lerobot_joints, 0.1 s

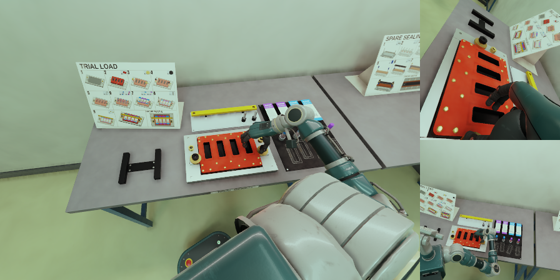R joints -26 44 30 107 81 -77 -57, 341 -385 942, -1 1 -100, 69 72 0, 54, tips 35 13 123, 23 82 125, 6 82 125, -9 40 66, -21 39 60. Torso joints 832. Base. Head -30 56. Camera 108 -38 1541, 49 -28 -83, -50 -87 0
{"j1.pos": -26.0, "j2.pos": 43.8, "j3.pos": 30.3, "j4.pos": 106.6, "j5.pos": 80.9, "j6.pos": -76.6, "j7.pos": -56.6, "grip.pos": 56, "thumb_x.pos": 34.6, "thumb_y.pos": 13.1, "thumb_z.pos": 123.1, "index_x.pos": 23.5, "index_y.pos": 81.8, "index_z.pos": 125.3, "middle_x.pos": 6.0, "middle_y.pos": 82.3, "middle_z.pos": 125.3, "ring_x.pos": -9.5, "ring_y.pos": 40.1, "ring_z.pos": 66.2, "little_x.pos": -21.5, "little_y.pos": 39.4, "little_z.pos": 59.6, "t1.pos": 831.6, "forward.pos": 0.0, "left.pos": 0.0, "turn_left.pos": 0.0, "pan.pos": -29.9, "tilt.pos": 56.1}

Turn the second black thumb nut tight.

{"j1.pos": -26.1, "j2.pos": 44.6, "j3.pos": 31.3, "j4.pos": 104.4, "j5.pos": 82.9, "j6.pos": -77.5, "j7.pos": -61.3, "grip.pos": 50, "thumb_x.pos": 12.6, "thumb_y.pos": 19.1, "thumb_z.pos": 124.1, "index_x.pos": 23.5, "index_y.pos": 82.0, "index_z.pos": 125.3, "middle_x.pos": 5.9, "middle_y.pos": 82.2, "middle_z.pos": 125.3, "ring_x.pos": -9.5, "ring_y.pos": 39.5, "ring_z.pos": 66.1, "little_x.pos": -21.5, "little_y.pos": 38.7, "little_z.pos": 59.8, "t1.pos": 831.5, "forward.pos": 0.1, "left.pos": 0.1, "turn_left.pos": 0.0, "pan.pos": -29.7, "tilt.pos": 56.0}
